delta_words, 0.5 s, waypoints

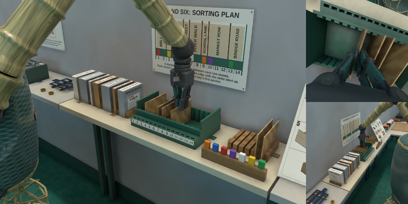R 104 481 1063, -1 100 0, -77 0 64, 10. Base. Camera 585, -1 40 92, 100 3 0

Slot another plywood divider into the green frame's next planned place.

R right 9 up 26 near 7 B500500500
